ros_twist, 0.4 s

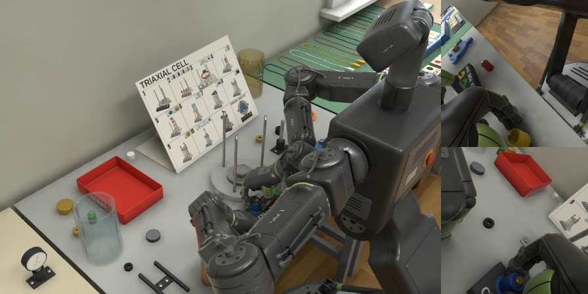R 262 151 37, 1 0 -100, 94 35 1, 13, tips 15 32 124, 23 60 125, 7 58 124, -10 43 56, -22 41 51. L 191 281 23, 0 0 -100, 18 98 0, 33, tips 15 -23 125, 23 -71 125, 6 -71 125, -10 -41 66, -22 -39 59. Base. Camera -288 909 965, 53 -59 -62, -74 -67 1

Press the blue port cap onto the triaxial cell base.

right_twist: {linear: {x: 0.002, y: 0.004, z: 0.033}, angular: {x: 0.00, y: 0.00, z: 0.00}}
right_gripper: {position: 0.000}
right_thumb: {thumb_x: 0.000, thumb_y: 0.000, thumb_z: 0.000}
right_index: {index_x: 0.000, index_y: 0.000, index_z: 0.000}
right_middle: {middle_x: 0.000, middle_y: 0.000, middle_z: 0.000}
right_ring: {ring_x: 0.000, ring_y: 0.000, ring_z: 0.000}
right_little: {little_x: 0.000, little_y: 0.000, little_z: 0.000}
left_twist: {linear: {x: 0.003, y: 0.001, z: -0.001}, angular: {x: 0.00, y: 0.00, z: 0.00}}
left_gripper: {position: 0.033}
left_thumb: {thumb_x: 0.000, thumb_y: 0.000, thumb_z: 0.000}
left_index: {index_x: 0.000, index_y: 0.000, index_z: 0.000}
left_middle: {middle_x: 0.000, middle_y: 0.000, middle_z: 0.000}
left_ring: {ring_x: 0.000, ring_y: 0.000, ring_z: 0.000}
left_little: {little_x: 0.000, little_y: 0.000, little_z: 0.000}
cmd_vel: {linear: {x: 0.000, y: 0.000}, angular: {z: 0.000}}
